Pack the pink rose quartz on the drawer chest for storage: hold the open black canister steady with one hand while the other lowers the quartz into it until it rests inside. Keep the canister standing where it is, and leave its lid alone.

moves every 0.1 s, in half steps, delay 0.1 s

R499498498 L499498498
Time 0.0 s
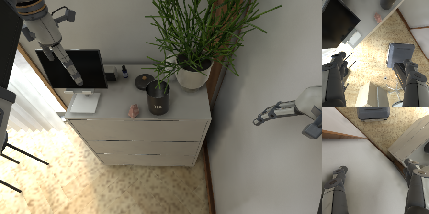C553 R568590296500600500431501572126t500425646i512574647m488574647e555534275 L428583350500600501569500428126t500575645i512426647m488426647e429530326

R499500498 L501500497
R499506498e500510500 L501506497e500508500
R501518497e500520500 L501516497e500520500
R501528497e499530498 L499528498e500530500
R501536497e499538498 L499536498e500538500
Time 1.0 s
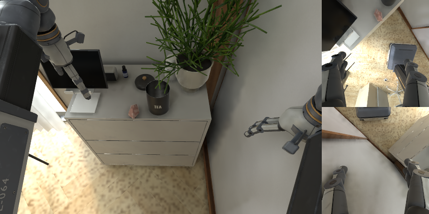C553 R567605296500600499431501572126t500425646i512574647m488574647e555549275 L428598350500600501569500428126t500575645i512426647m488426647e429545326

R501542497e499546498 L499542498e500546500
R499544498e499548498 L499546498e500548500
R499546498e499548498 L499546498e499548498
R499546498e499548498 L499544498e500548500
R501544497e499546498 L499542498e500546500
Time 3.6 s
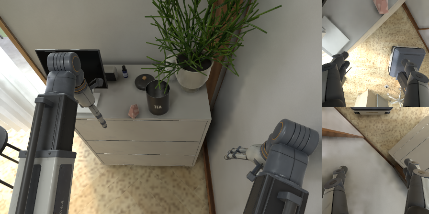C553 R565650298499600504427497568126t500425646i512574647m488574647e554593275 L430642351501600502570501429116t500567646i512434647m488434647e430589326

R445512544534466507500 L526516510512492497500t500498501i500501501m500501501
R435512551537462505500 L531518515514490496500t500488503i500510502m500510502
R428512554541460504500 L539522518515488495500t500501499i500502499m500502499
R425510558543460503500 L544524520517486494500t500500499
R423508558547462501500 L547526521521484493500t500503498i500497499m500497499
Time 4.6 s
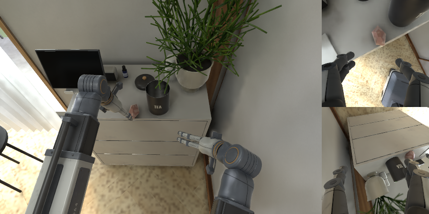C553 R528654329476573564404472496126t500425646i512574647m488574647e534610267 L451655361508595531586510449097t500557646i512443647m488443647e443602319

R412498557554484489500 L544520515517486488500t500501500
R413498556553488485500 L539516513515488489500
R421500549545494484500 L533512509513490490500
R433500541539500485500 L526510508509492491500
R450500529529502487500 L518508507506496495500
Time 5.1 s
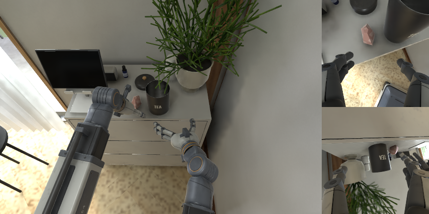C553 R506654344475543586403491476126t500425646i512574647m488574647e517625267 L461660366512589544592507460100t500559645i512442647m488442647e449609315

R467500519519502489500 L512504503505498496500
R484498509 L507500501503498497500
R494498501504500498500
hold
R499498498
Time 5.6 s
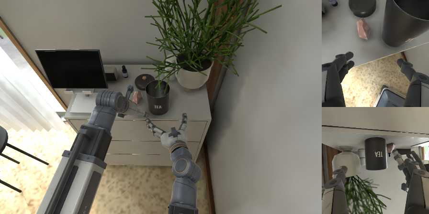C553 R500654348478534591403500477126t500425646i512574647m488574647e509631268 L464661367514587547593505463100t500559645i512442647m488442647e451612314

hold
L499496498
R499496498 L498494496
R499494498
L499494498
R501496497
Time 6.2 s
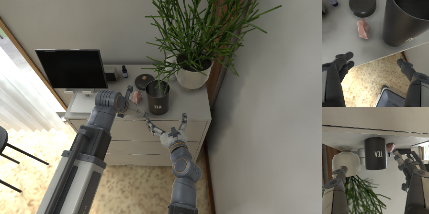C553 R500654348478534591403500477126t500425646i512574647m488574647e509631268 L464661367514587547593505463100t500559645i512442647m488442647e450611314

hold
hold
R499500507 L497502508500504504500t500494500i500505500m500505500
R495506518 L494508520501510506500
R492512532 L488516536500514509500i500505500m500505500
R490516542 L486522548499518512500i500504500m500504500
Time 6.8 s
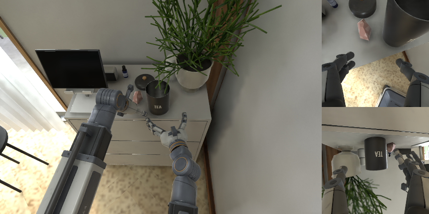C553 R500654350478534591403500477126t500425646i512574647m488574647e509631270 L463661369513588546591507460093t500555645i512445647m488445647e450612316

R489518549 L488526556499518512500t500499500
R489518553 L489526558501516508500t500498500
R488518551 L493526558502512505500t500496500i500505500m500505500
R487518550 L497524558503508501500t500499500i500501500m500501500
R488516547 L504524557503502497500i500499500m500499500
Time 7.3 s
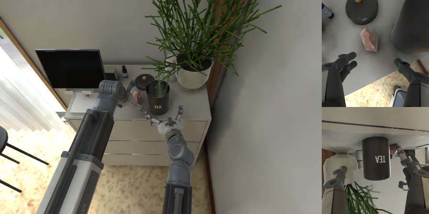C553 R497660363478534591403500476126t500425646i512574647m488574647e507636283 L460669383513589544584514447085t500552645i512450647m488450647e449617331

R489514544 L507522554503498492500
R491510535 L508516542503496492500
R493506523 L507510530503494492500
L504504514
hold
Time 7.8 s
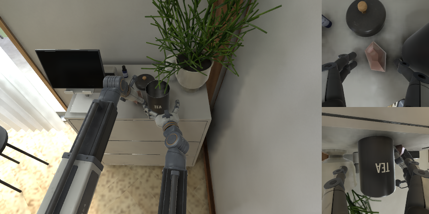C553 R495664374478534591403500476126t500425646i512574647m488574647e505639293 L462674396517587546585511448086t500552645i512449647m488449647e448622343

R501496497
hold
Lt500499500
Lt500488504i500505503m500505503
Lt500464507i500519508m500519508
Lt500440501i500530509m500531509
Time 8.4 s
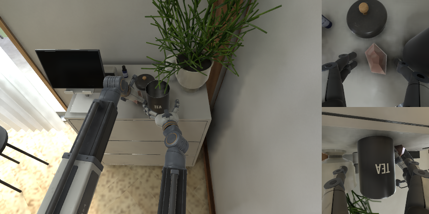C553 R495664374478534591403500476126t500425646i512574647m488574647e505639293 L462674397517587546585510449080t500548647i512451648m488451648e448622343

Lt500424487i500533506m500533506
Lt500432477
Lt500447478i500527500m500521500
Lt500448474i500533500m500529499
Lt500448468i500540500m500537500
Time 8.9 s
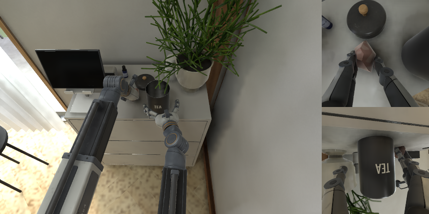C553 R495664374478534591403500476126t500425646i512574647m488574647e505639293 L462674396517587547585511449037t500503653i512447656m488451656e448622343

Lt500447466i500547499m500543499
Lt500444461i500552498m500549498
Lt500443460i500557496m500553496
R496502511t500505500i500495500m500495500 L496500502497496499500t500442458i500562494m500557495
R490508531 L496492502494490496500t500442459i500566492m500560493
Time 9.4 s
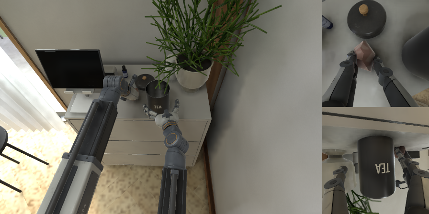C553 R495664374478534591403500476126t500425646i512574647m488574647e505639293 L462674396517587546585510449036t500502653i512447656m488451656e448622343

R484514547 L493480503490480493500t500440455i500569490m500564491
R485516550t500504500i500496500m500496500 L492464506486470489500t500440456i500572488m500566489
R489512538i500496500m500496500 L494446505482462484500t500439454i500571487m500567487
R495504518t500503500i500496500m500496500 L496434502478454481500i500570486
Rt500503500i500496500m500496500 L499430498477450478500t500433451i500568485m500564485
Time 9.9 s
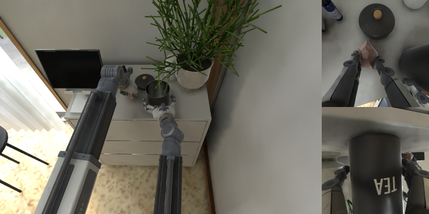C553 R491668385478534591403500476116t500433646i512565647m488565647e502643304 L460666398516591539596496471034t500508654i512456657m488459657e448615348

Rt500503500i500496500m500496500 L503428497476448476500t500432451i500567484
Rt500503500i500496500m500496500 L507428492473450475500t500431450i500567484m500563484
Rt500503500i500496500m500496500 L513428490472452475500i500567483m500564483
Rt500503500i500496500m500496500 L517426488471454474500t500430448m500563483
Rt500503500i500496500m500496500 L523426488470454472500m500563483
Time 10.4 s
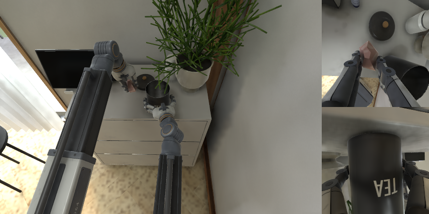C553 R491668385478534591403500476105t500437646i512560647m488560647e502643304 L462649396522595524595473519034t500511655i512458657m488461658e447598356

Rt500503500i500496500m500496500 L526428484469456470500t500429447
Rt500503500i500496500m500496500 L531432482466458469500
Ri500498500m500498500 L535436480466462467500t500428446
Rt500509501i500494501m500494501 L539442480464464468500t500429447
Rt500517501i500488501m500488501 L541450479461464467500t500428446
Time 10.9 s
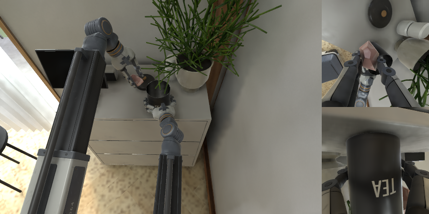C553 R491668385478534591403500476101t500439646i512557647m488557647e502643304 L471632392542590508570462561034t500511655i512458657m488462658e444585362

Rt500518501i500487501m500487501 L547462477459466468500t500429447
Rt500519501i500485501m500485501 L548480476460470470500t500428446
L552494479464474472500t500429447
L545502484471480478500t500428446
L534504489479488483500t500429447
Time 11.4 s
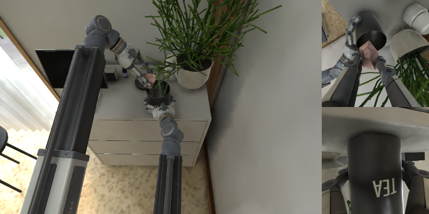C553 R492668385478534591403500476098t500441646i512557647m488557647e502643304 L484626386564576493540474588034t500511655i512458657m488462658e443586366

L521502493489494490500t500428446
Lt500429447
Lt500428446
L498494496500500500500t500429447
Lt500428446
Lt500429447
Lt500428446
Lt500429447
Lt500428446
Lt500429447
Lt500428446
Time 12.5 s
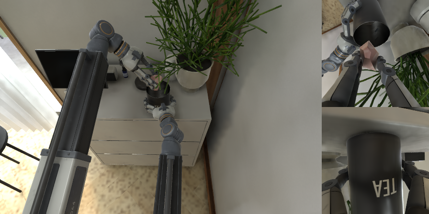C553 R491668385478534591403500476098t500441646i512557647m488557647e502643304 L488627385569571490535478591034t500511655i512458657m488462658e444590367

Lt500429447
Lt500428446
L502498499t500429447
L505508502502500504500t500428446
L509520505504498509500t500429447
L513536505504498514500t500428446
L518546501500500515500t500429447
L519552498499500518500t500428446
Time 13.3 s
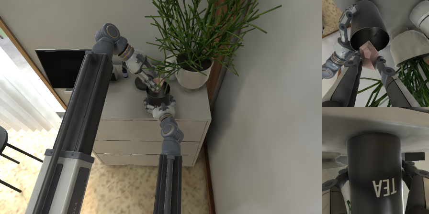C553 R491668385478534591403500476098t500441646i512557647m488557647e502643304 L490634387564576492536479591034t500511655i512458657m488462658e447592367

L515552500501500517500
R500496496 L513550501503500516500
L511546500503500516500
L509542500502500514500
L507542501502500514500
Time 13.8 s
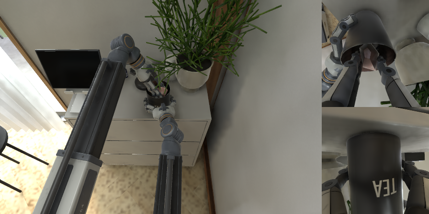C553 R491668385478534591403500476098t500441646i512557647m488557647e502643304 L493648387552585493539484591034t500511655i512458657m488462658e457600367

L505538502504498514500
L505534502503498512500
L504530500502500510500
L504524498503500507500
L502510499
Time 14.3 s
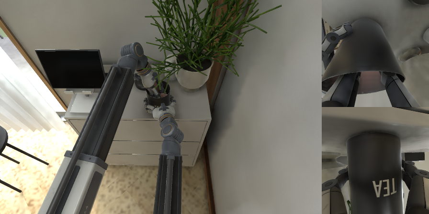C553 R492668385478534591403500476098t500441646i512557647m488557647e502643304 L495659389543590495540486591034t500511655i512458657m488462658e463607367

L501500497501500502500
hold
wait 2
L499498498
L501502497
L501504497
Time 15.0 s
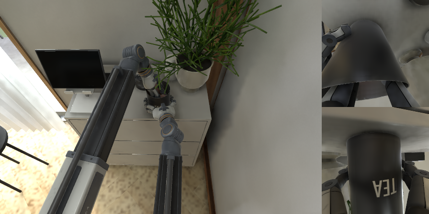C553 R492668385478534591403500476098t500441646i512557647m488557647e502643304 L495661389542591496540486590034t500511655i512458657m488462658e464609367

L501504497
R499496498 L499506498
L499506498
L502506499
L502506499
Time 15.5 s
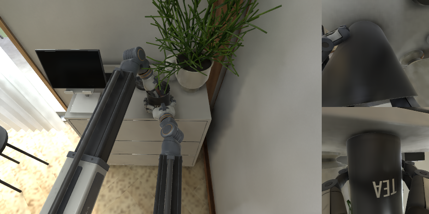C553 R491668385478534591403500476098t500441646i512557647m488557647e502643304 L495663389542591496540485590034t500511655i512458657m488462658e464611366

L499496498500500500500
hold
hold
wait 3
L500496500498500501500t500438462i500544495m500540495
Lt500473491i500497500m500495499
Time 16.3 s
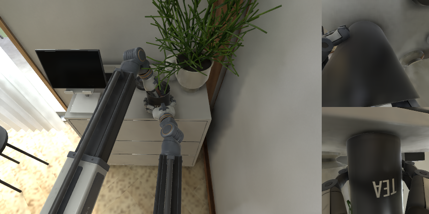C553 R491668385478534591403500477098t500441646i512557647m488556647e502643304 L495663389542591496540485590034t500511655i512458657m488462658e464611366

Lt500505501i500487498m500487498
Li500495499m500494499
Lt500511502i500495499m500493499
Li500495499
Lm500494499
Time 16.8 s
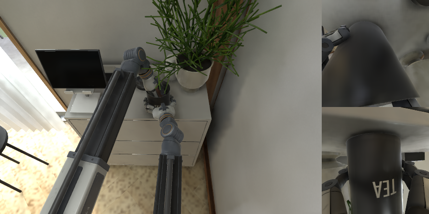C553 R491668385478534591403500477098t500441646i512557647m488556647e502643304 L495663389541591496540485590045t500513655i512448656m488453657e465611366

Lt500503501i500495499m500495499
hold
hold
L500484500497500497500t500502500i500499500m500499500
L497468499496500495500
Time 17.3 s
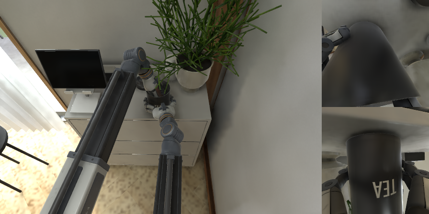C553 R491668385478534591403500476098t500441646i512557647m488556647e502643304 L495663389541591497540485590049t500514656i512443654m488453657e465611366

L494446496495500489500
L492432493493502484500i500499500
L490424491493502479500m500499500
L488424492495500478500i500499500
L485424491497500479500
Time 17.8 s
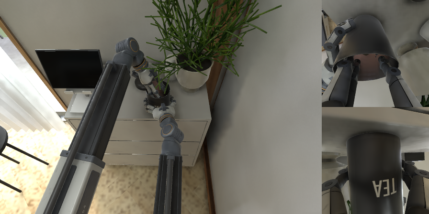C553 R491668385478534591403500476098t500441646i512557647m488556647e502643304 L494653388549587493539485591051t500516656i512441654m488454657e459602368

L483428492497500479500i500499500m500499500
L486442493499500483500i500499500
L488458497500500489500i500499500m500499500
L494476496499500494500i500499500
Li500499500m500499500
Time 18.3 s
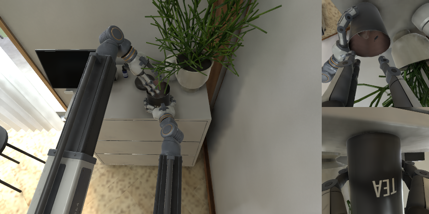C553 R491668385478534591403500476098t500441646i512557647m488556647e502643304 L490635387563577492536480591050t500516656i512444655m488454657e449594367

hold
Lm500499500
Rt500512501i500490501m500490501 L498496496i500490497m500490498
Rt500503500i500498500m500498500 L496496495
Rt500499500i500501500m500501500 L492494493i500490497m500490497
Rt500498500i500503500m500503500 L488494488i500490496m500490497
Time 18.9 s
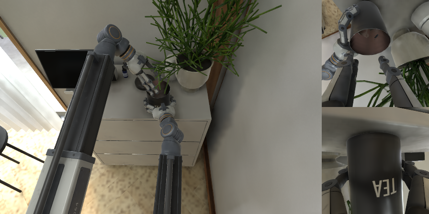C553 R491668385478534591403500476099t500441646i512557647m488557647e502643304 L490634387564576491536480591054t500516656i512440654m488450656e448593367

Rt500497500i500504500m500504500 L485492485i500490496m500490497
Rt500495500i500505500m500505500 L479492483i500490496
Rt500488500i500513500m500513500 L478490479i500490496m500490497
Rt500491501i500512500m500512500 L477490478i500491495m500490496
R500496496t500494501i500509500m500509500 L479490477i500491495m500490496
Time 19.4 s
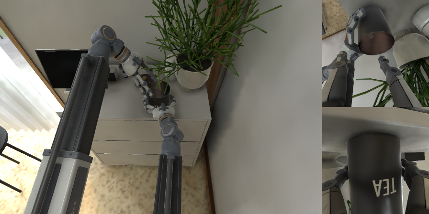C553 R491668385478534591403500476109t500436645i512562647m488562647e502643304 L486633384564576492536480591066t500516656i512427649m488440654e444593364

R503492483t500496500 L482490480i500496497m500490496
R508486468i500501500m500501500 L486490482i500502500m500490496
R512476449 L490490487i500505502m500490496
R515470436 L493492490i500506502m500490495
R518466428 Li500504501m500491495
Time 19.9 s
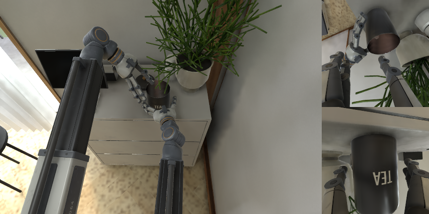C553 R493666379478534591403500477126t500425646i512574647m488574647e503641298 L481632379564576492536480591074t500516656i512422646m488428649e440591360

R520464427 Lm500491495
R517462431 Lm500491495
R513464437 Lm500491495
R511472451 Lm500491495
R509480467
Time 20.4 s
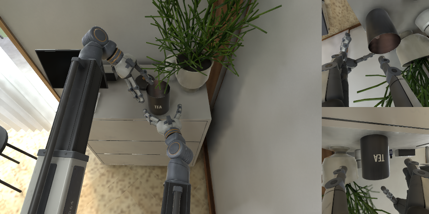C553 R497657361478534591403500477126t500425646i512574647m488574647e506634281 L480631379564576492536480591075t500516656i512426647m488421646e440591359

R504490485
Lm500497498
Lm500499499
R499496498 Lm500499499
L498496495m500497498
